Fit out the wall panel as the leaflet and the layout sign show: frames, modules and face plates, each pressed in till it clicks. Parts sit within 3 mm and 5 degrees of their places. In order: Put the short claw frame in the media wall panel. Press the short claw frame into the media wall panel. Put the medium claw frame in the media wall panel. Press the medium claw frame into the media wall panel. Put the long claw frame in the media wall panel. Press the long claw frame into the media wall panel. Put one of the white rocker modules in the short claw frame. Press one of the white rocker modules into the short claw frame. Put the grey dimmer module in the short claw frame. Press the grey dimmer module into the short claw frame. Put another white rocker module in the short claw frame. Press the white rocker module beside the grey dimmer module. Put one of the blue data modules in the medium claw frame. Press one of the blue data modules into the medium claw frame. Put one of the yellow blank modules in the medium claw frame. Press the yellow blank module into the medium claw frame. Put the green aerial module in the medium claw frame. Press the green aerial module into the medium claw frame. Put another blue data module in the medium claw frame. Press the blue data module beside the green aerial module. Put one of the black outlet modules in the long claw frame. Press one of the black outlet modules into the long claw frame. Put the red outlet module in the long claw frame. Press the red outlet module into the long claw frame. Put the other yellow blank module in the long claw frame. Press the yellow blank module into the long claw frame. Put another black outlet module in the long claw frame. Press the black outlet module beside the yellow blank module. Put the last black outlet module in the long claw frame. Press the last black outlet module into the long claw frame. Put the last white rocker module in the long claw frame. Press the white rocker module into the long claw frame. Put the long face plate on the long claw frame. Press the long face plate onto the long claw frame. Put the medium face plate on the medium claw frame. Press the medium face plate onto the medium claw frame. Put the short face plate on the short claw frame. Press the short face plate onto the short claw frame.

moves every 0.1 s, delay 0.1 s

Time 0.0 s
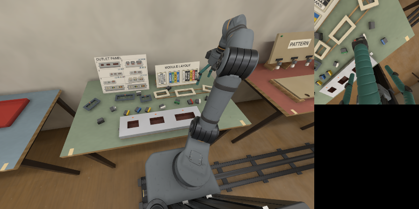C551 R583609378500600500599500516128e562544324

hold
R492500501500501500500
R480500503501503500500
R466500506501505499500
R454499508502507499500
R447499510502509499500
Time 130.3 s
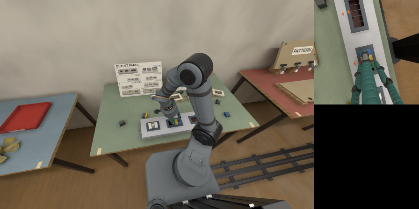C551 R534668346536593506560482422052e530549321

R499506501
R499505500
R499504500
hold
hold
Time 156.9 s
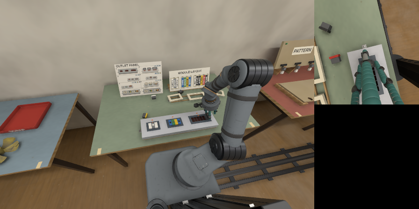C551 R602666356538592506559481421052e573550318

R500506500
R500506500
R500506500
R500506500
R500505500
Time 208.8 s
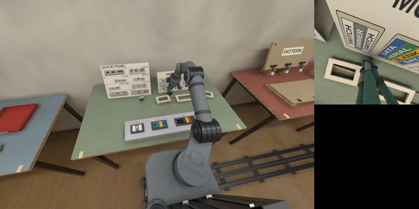C551 R531679437479595522533485593008e550586366

R506503501
R512502502
R516502503
R516502502
R510502501
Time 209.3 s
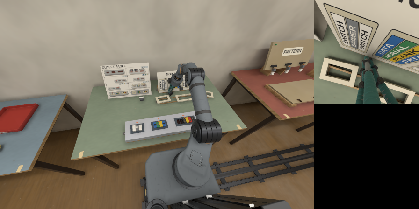C551 R535681438479595523533485593008e553587367

R503501500
R501495500
R501489500501500500540
R504487496503500502540
R508488491505500505540e519487483
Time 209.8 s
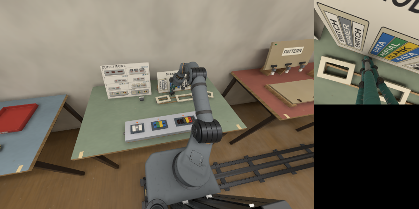C551 R538679437479595523533485593008e554586366

R511489488507500507540e525487478
R511490487507500507540e524488477
R510491489507500506540
R509492491506499505500
R506496494503500504500
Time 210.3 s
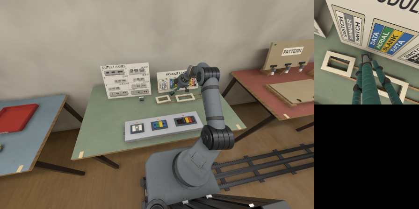C551 R543673432470589535535476591047e565579355

R502498498
hold
hold
R496510504
R493520507
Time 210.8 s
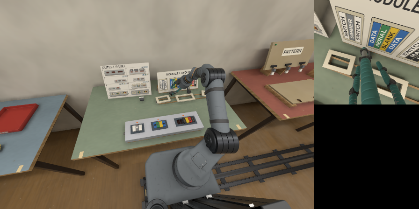C551 R544672430467587537536475590069e568578352

R490525509
R492520509
R496511505
R499503501
hold
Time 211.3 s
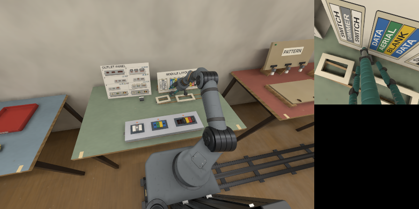C551 R540682434467587537536476590069e565586357

R500500500500500500482
hold
R500500500
hold
hold
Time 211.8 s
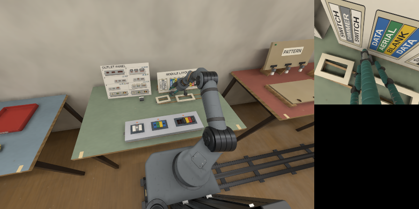C551 R540682434467587537536475590053e565586357

hold
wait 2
R500488500500502499500
R500476499499505499500
R499467492496511497500
R498465485493517495500
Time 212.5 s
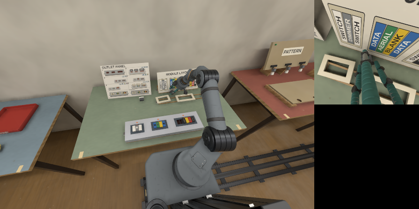C551 R540677434469587538539475589052e564582355

R496470475492522495500
R495478467491526495500
R495485461490528496500
R495492460490528497500
R496497459491529498500
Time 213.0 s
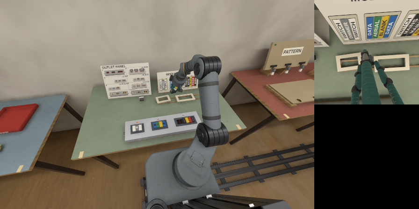C551 R538662420490594533571484568052e553561347

R497500458492530498500
R497501457494531499500
R496501456496531500500
R497501456498531500500
R496500456500531499500
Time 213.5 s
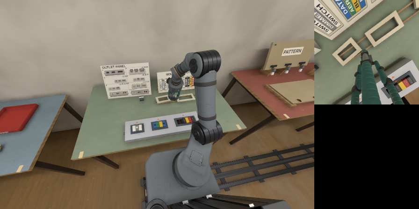C551 R536662397506597523597489521052e544552337

R496500455502531498500
R495500455504530496500
R494499454504530495500
R493499454505529494500e481498484
R493499453505529492500e477501487
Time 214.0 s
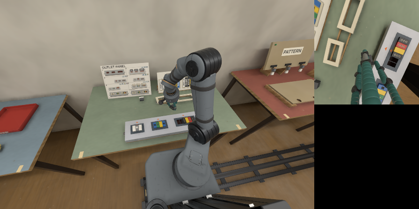C551 R533661373523595520592485465052e536546326

R494500453504527491500
R493503455503524491500
R493507459502521491500
R495513472500515494500
R497517486499509497500
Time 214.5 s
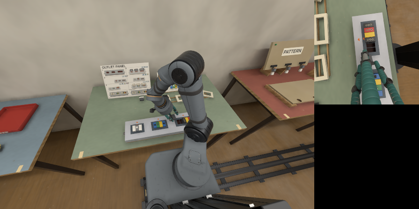C551 R529662348546588512563477426052e521547321

R499512495499505499500
hold
R500500499500500500500
R500500500
hold
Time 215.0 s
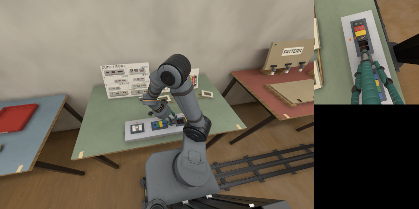C551 R528667345550587508556475421052e515551324

hold
hold
R501507500
R503514500
R506511501
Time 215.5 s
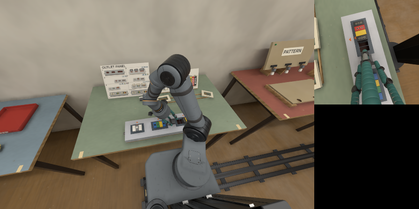C551 R528668345549587508556475421052e514551324

R508502501
R510496501
R514491502
R519490503
R521493503e519498497
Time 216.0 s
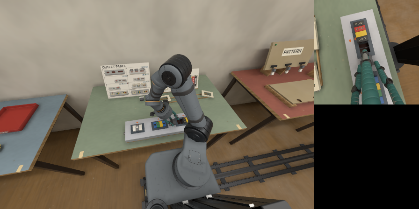C551 R532668345548587508556476421053e517551324

R522499503
R520503503
R513505502
hold
hold
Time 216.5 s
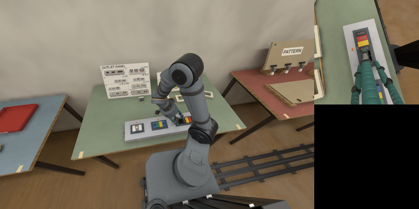C551 R539666347549587508556476421053e524550323

R511498502500500497494
R520494503500501496500
R522496504500501495500e510502501
R519500503501500495500e508506500
R511501502e502504501
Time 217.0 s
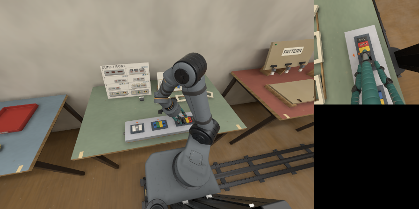C551 R546665347553584507554473420052e527550324

R503500501e501500500
hold
hold
hold
R500501500500500502500
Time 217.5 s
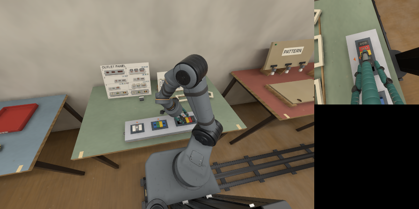C551 R549665348555583508554472420052e528551324

R499502500499500503500
R500503500
R500504501500500501500
R499505501
R500505500
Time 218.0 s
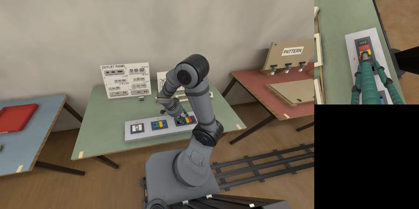C551 R549666348553585508554473420052e529551324

R499506499
R499506499
R499505500
R499505500
R499504500
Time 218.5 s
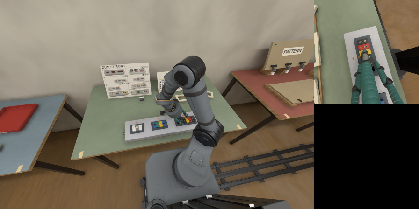C551 R549669348553584508554473420052e527553325

R499502500
hold
hold
R499500500500500500510
R499500500500500500508
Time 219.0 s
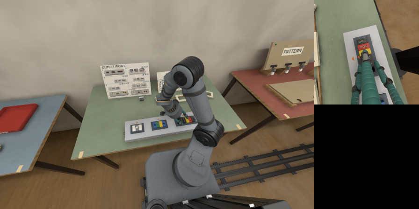C551 R549670348553584508554473420052e527553326

hold
hold
R501499500
R501494500
R501491500
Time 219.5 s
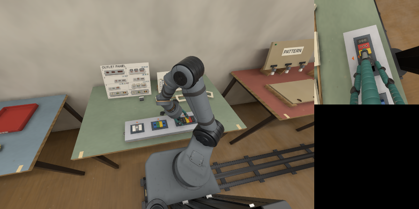C551 R549670348553584508554473420060e527553326

R500494500
hold
R500500500
R500500500500499500466
hold
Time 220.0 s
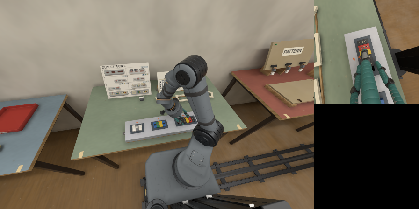C551 R549667348553584508554473420060e528552325

hold
hold
hold
hold
hold
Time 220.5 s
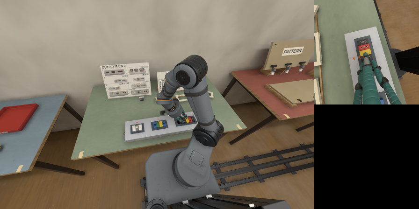C551 R549667348553584508555473421027e528552324

hold
R500501500
R501505500
R501509500
R501511501
R502513501
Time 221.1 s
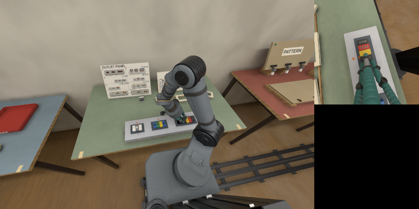C551 R549669348553584508555473421026e528553325

R502513501499500501500
hold
hold
R502500501
R500488503499501501500
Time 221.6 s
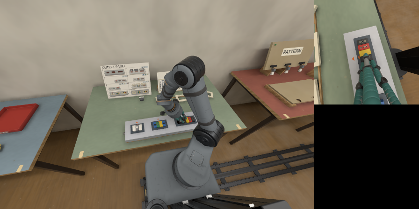C550 R549669349553584508554474420026e527553327

R490480511499505503500
R476481519499511507500
R467490527499515509500
R462498532500517510540
R461502532501519510540
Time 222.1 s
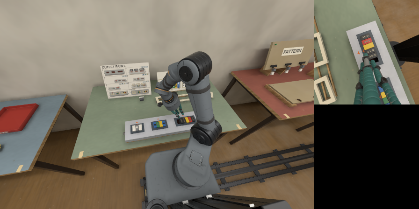C551 R541662356545589500545477414026e531550328

R460501531502521510540
R460501530503521509539
R460501531503522508500
R460502530503522507500
R460502530504522506500
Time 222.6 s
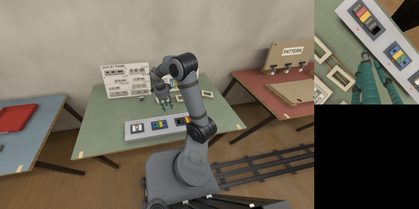C551 R519662373527596488511485402054e525557341

R460501530504523504500
R460501530504523504500
R459501530504523504500
R458501531505523504500
R458501531506522504500
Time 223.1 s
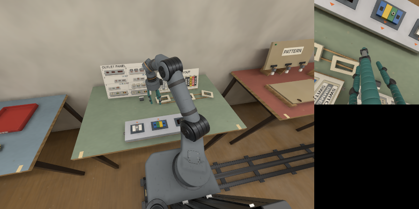C551 R498663390513598485469490405068e514568353

R458502531507521504500
R457502532508520503500
R457502533508519503500
R460508531507517503500
R465515527506514502500
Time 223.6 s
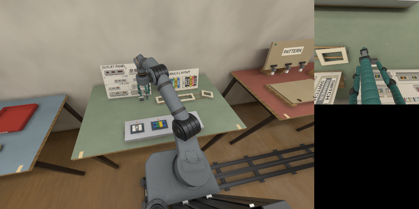C551 R475664407502600493435496424068e501581361

R477520518505510501500
R489520509504506500500
R498512504
R500504502
hold
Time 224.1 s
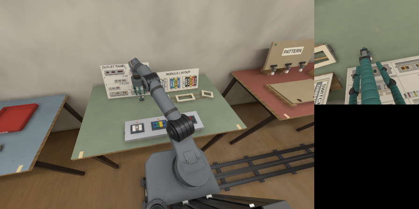C551 R465672415501600499423500436068e492594364

hold
R500511501
R501522501
R501526501500501501500
R500523501
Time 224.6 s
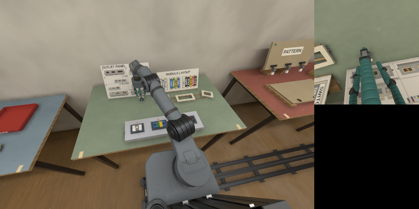C551 R465677415501600500424500435068e492596364

R500513500
R499504500
hold
R501500500500500500483
hold
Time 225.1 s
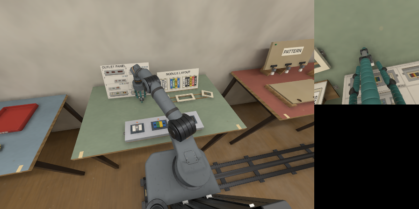C551 R465683416500600500423500436068e493599365

hold
hold
hold
hold
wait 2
R500487500500498500500
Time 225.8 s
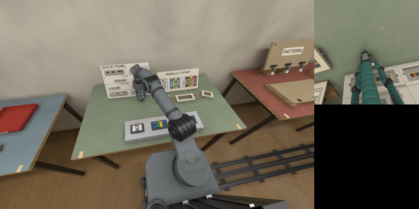C551 R465683416500600500423500436053e493598365

R502474499500496500500
R508464492500492500500e512471493
R516461483500487499500e521461487
R527466474500482500500
R533477465499479500500
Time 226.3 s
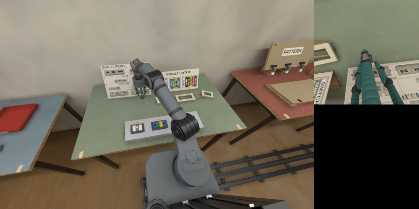C551 R468670412500600501432501427053e498587361

R536487461499478500500
R536493460499477500500
R537498461498476499500
R537500462498475499500
R535500463498475500500
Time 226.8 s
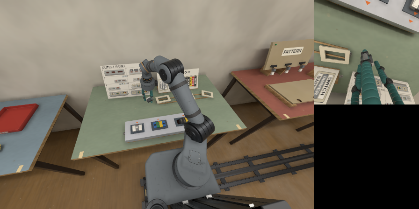C551 R487662392500600501468501405053e518565347

R535500463499475500500
R535500464499476499500
R534500464499476499500
R534500464498476500500
R534500463498477500500
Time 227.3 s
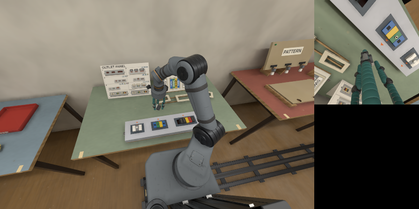C551 R506662372500600501514501401053e534554332

R535500462499478499500
R535501462499479499500
R533503464499481500500
R529507468499484500500
R519513478499489500500
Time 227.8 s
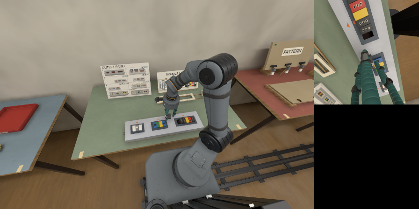C551 R524663351500600501553501415053e547547317

R509517490499494499500
R502512497
R500504500499500500500
hold
hold
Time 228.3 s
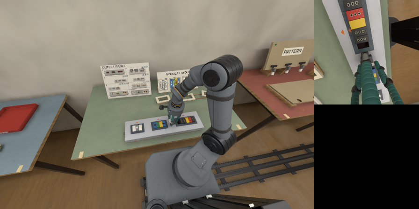C551 R530669345500600500562500422053e549547316

R502507501
R505512502
R508509502
R508502502500500499500
R508497500500500496500
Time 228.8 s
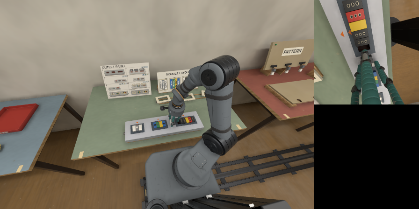C551 R531672346500600500562500422053e549548318

R509493501501500492500
R511492501502500490500
R512493501502500490497
R512495502501500490500
R513496502501500489500
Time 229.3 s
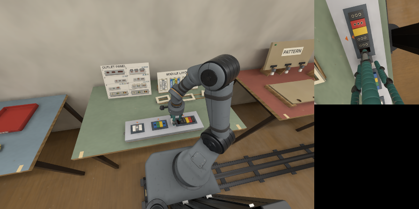C551 R535668346511599502562495422053e547547317

R513498502502500489500
R512500502502500489500
R511502502502500489500
R509503502502500490500
R505502501501500494500
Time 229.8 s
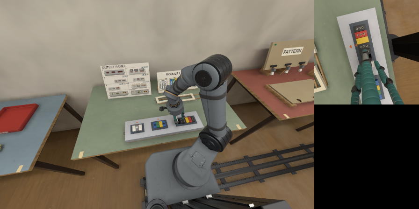C551 R540667347528596504560486422053e542548318

hold
hold
hold
R505498501500500499494
R507494501
